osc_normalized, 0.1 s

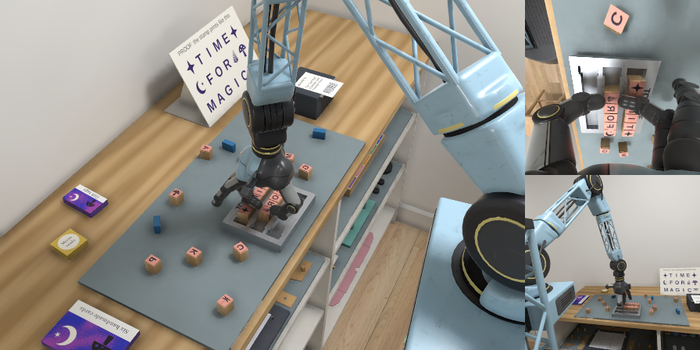R 513 -268 52, 2 -3 -100, 99 -14 2, 18, tips 0 -23 158, 30 105 171, 0 18 160, -30 109 169. Base. Camera 199 599 996, 26 -69 -67, -94 -35 0

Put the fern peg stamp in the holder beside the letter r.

[0.001, 0.001, 0.006, 0.000, 0.000, 0.000, 0.78, 0.000, -0.006, 0.000, 0.000, 0.000, 0.000, 0.000, 0.012, 0.003, 0.000, 0.000, 0.000, 0.000, 0.000, 0.000]
